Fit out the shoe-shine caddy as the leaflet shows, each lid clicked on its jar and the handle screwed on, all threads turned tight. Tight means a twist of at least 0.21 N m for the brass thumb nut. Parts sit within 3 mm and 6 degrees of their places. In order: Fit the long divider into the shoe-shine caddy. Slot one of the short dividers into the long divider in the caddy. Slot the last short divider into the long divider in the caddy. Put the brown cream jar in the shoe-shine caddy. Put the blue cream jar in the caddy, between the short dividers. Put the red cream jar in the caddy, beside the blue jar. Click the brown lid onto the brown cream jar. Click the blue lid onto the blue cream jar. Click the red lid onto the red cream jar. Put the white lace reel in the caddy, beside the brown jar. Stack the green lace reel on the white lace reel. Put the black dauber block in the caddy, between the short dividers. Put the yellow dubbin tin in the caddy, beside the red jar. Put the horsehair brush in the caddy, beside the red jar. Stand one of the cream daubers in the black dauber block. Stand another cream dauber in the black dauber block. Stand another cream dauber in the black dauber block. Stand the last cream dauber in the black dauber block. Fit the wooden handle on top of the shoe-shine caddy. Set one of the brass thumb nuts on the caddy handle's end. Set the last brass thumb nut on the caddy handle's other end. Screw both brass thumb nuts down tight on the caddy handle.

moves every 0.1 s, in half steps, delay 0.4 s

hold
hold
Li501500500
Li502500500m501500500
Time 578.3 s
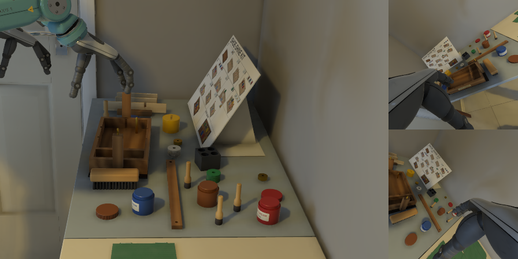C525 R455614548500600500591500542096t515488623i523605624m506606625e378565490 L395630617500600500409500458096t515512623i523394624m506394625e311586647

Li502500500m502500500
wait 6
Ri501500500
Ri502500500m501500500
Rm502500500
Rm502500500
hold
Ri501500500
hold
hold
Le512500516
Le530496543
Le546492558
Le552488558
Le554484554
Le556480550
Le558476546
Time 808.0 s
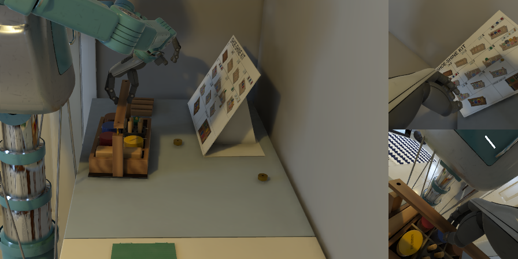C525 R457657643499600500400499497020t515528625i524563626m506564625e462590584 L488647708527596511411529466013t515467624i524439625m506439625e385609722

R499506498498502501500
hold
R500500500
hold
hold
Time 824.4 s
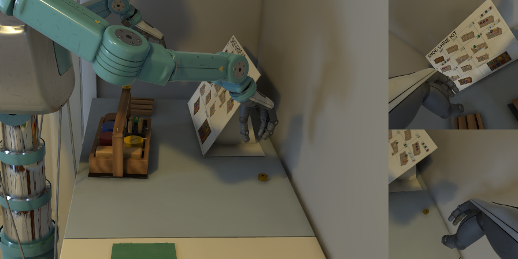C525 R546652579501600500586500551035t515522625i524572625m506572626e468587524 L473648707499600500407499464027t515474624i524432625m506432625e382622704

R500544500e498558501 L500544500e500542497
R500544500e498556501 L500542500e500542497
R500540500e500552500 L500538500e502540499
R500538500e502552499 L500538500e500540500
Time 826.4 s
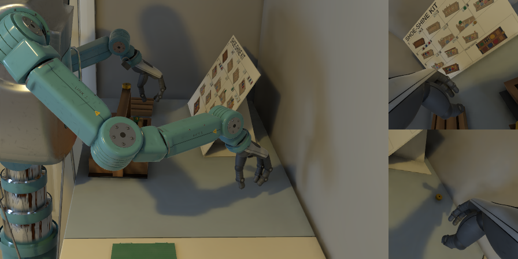C525 R546685578500600500586500551035t515522625i524572625m506572626e466635525 L474680707499600500407499464027t515474624i524432625m506432625e383656702

R540510592500508500500
R538512589500508500500
R531510570500508500500
R521508547499506498500
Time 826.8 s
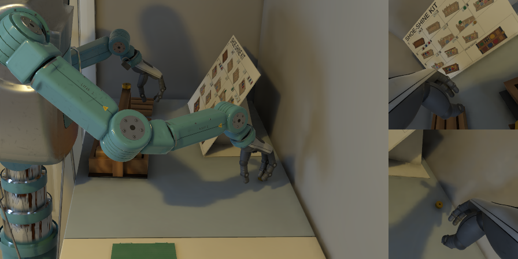C525 R551686590500600500588500547035t515522625i524572625m506572626e470635534 L474681707499600500407499464027t515474624i524432625m506432625e383656702

R511506524
hold
hold
hold
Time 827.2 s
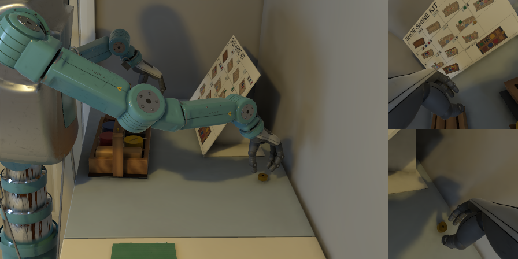C525 R558688606499600500591501542035t515522625i524572625m506572626e476628557 L474681708499600500407499464027t515474624i524432625m506432625e383656702

hold
hold
R499516498
R499532498e500494513
R498536501e501488522
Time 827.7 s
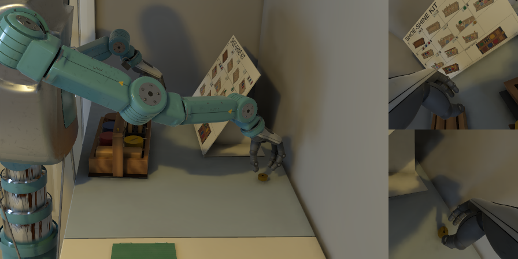C525 R559689609500600500591500541035t515522625i524572625m506572626e476626562 L474681707499600500407499464027t515474624i524432625m506432625e383656702

R502528499e501482532
R502516499e499488526
Re498496511
hold
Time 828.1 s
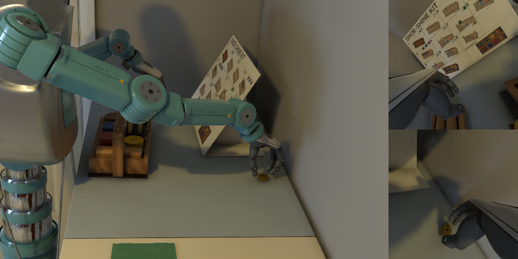C525 R559693608500600500591500541035t515522625i524572625m506572626e476625564 L474681707499600500407499464027t515474624i524432625m506432625e383656702

Rt500505500i500497500m500497500
Rt500507500i500495500m500494500
Rt500507500
Rt500506500i500495500m500494500
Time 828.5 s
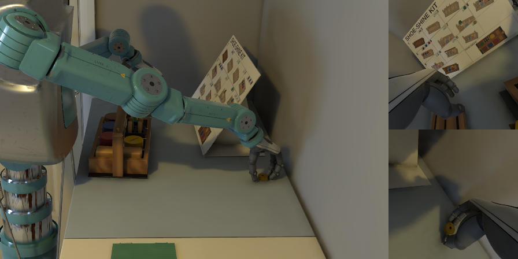C525 R559696608500600500591500541035t515522625i524572625m506572626e476623569 L474681707499600500407499464027t515474624i524432625m506432625e383656702

Rt500505500i500495500m500494500
Rt500500499i500498500m500499499
Rt501507498i499498499m500497498
Rt502514496i499496498m500495497
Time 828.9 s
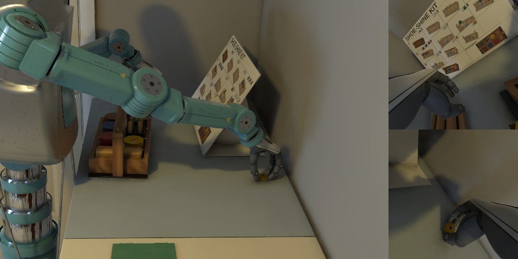C525 R559696608500600500591500541025t515527625i524568625m506567626e476623569 L474681707499600500407499464027t515474624i524432625m506432625e383656702

R500496500t502518495i499493498m500492497
R495482494502496499500
R488466484500494500500t501515495
R469466463500488500500e496526390
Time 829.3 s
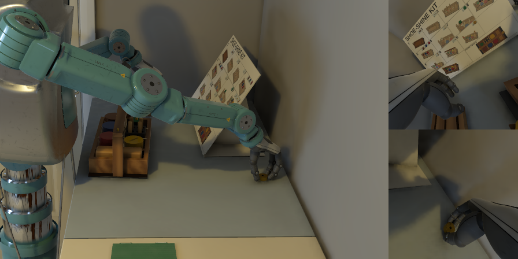C525 R559696608500600500591500541021t515529625i524565625m506565625e476623569 L474681707499600500407499464027t515474624i524432625m506432625e383656702

R453470448500478500500e488524376
R437474434501472502500
R429472431501468502500
R424470430501464502500
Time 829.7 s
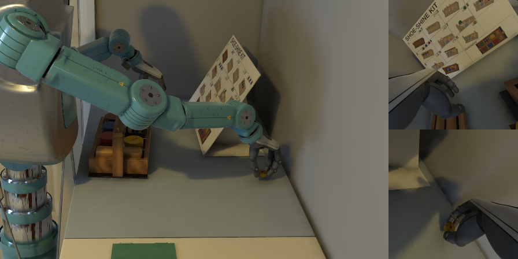C525 R557691606501600500590500544019t515531624i524565625m507565625e477627559 L474681707499600500407499464027t515474624i524432625m506432625e383656702

R417468435501462502500
R415466441500460503500
R417466450500460503500
R417466460501460502500
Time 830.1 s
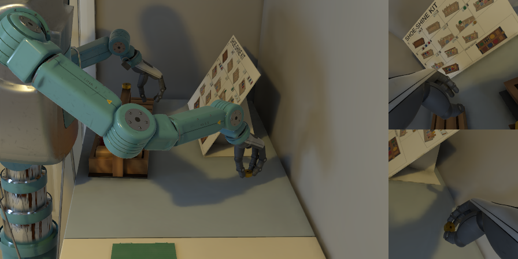C525 R544685592501600500579499562019t515531624i524565625m507565625e472631532 L474681707499600500407499464027t515474624i524432625m506432625e383656702

R416468469501460502500
R415468477500462503500
R415468487500462503500e474474457
R415466497501460502500e481474465
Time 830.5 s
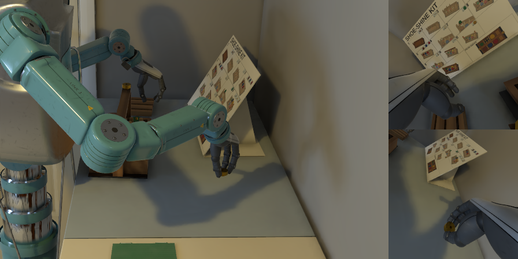C525 R526678581501600500558499581019t515531624i524565625m507565625e463629511 L474681707499600500407499464027t515474624i524432625m506432625e383656702

R415466507501460502500
R415466517501462502500
R414466525501462502500
R414466535500460500500
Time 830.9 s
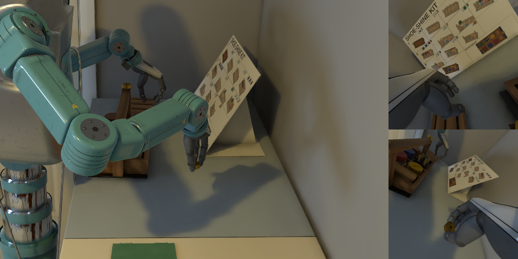C525 R507671577501600500533500594019t515531624i524565625m507565625e456624500 L474681707499600500407499464027t515474624i524432625m506432625e383656702

R413466544500460500500
R414466553500462503500
R416466561500464503500
R418470567501464502500
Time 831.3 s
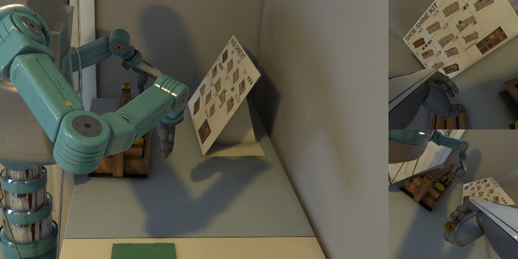C525 R489664581501600500505499600019t515531624i524565625m507565625e453621495 L474681707499600500407499464027t515474624i524432625m506432625e383656702

R422476569500466500500
R433488561500472500500
R456506544501480502500
R475516527501488502500
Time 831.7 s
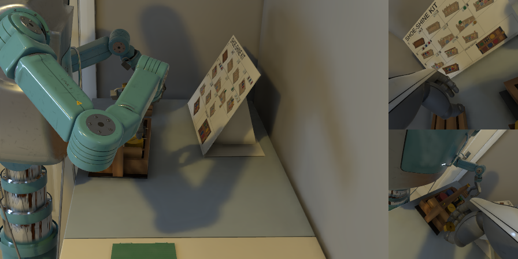C525 R470657592500600500477500597019t515531624i524565625m507565625e459622501 L474681707499600500407499464027t515474624i524432625m506432625e383656702

hold
R497502502
hold
hold
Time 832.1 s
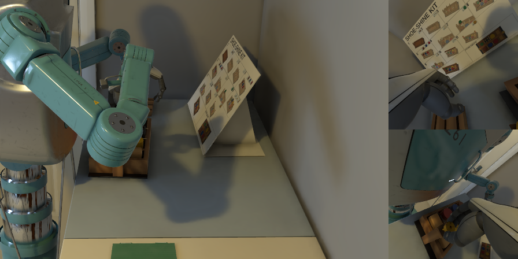C525 R458656604500600500459500591019t515531624i524565625m507565625e466626513 L474681708499600500407499464027t515474624i524432625m506432625e383656702

R503506498
R503512498501500502500
R503512498
R503508500
R501506502
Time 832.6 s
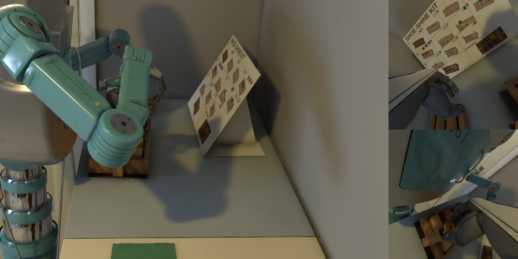C525 R457657604500600500458500591019t515531624i524565625m507565625e467627515 L474681707499600500407499464027t515474624i524432625m506432625e383656702

R500506500
hold
hold
Rt500511497i499494498m500495498
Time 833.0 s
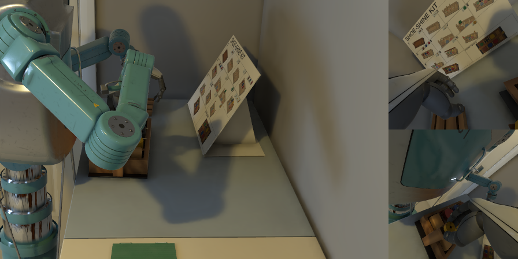C525 R458659604499600501459499591019t515531624i524565625m507565625e466628514 L474681707499600500407499464027t515474624i524432625m506432625e383656702

Rt500504499i500498499m500498499
Rt500499500i500501500m500501500
Rt500499500i500502500m500501500
Rt500499500i500502500m500502500
Rt500499500i500502500
R500498500t500498500i500502500m500502500 L499500498t500503500i500497500m500497500
R500484500t500496500i500502500m500503500 L495502484
R502468503 L492504466
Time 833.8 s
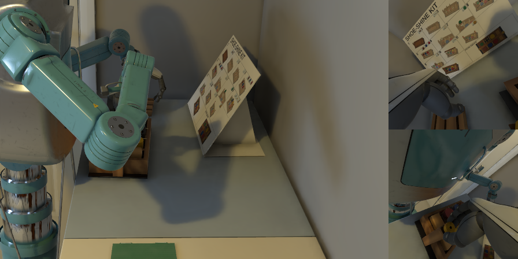C525 R458660604499600501459499591023t515528624i525567625m507566625e465628514 L474681707499600500407499464027t515474624i524432625m506432625e383656702

R511464512 L491506462
R521472521i499501500 L493504468499498498500
R534492532 L495502481
R542508538
R537514535t500499500
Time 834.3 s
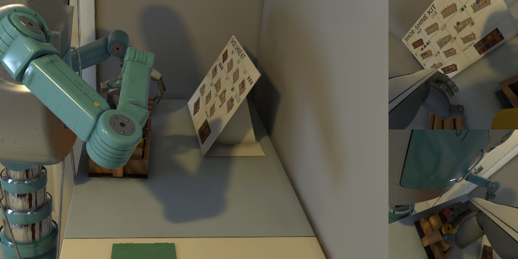C525 R458657604499600501458499591030t515525624i525569625m507570625e467627515 L473681704499600500407499464032t515477624i524430625m506430625e382657700

R527512525499500498500
hold
R502502503
hold
